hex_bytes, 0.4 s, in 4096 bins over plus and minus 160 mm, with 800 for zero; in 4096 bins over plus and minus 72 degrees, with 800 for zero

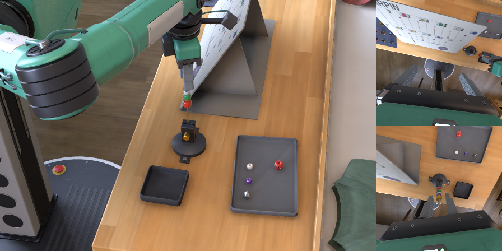R -32 849 1016, 1 100 0, 18 0 -98, 30. L -29 682 1262, 0 100 0, -16 0 -99, 110. Camera 1901, -2 70 72, 100 3 0

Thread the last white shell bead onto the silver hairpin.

8178105B8800800800B9C800800800800800800000
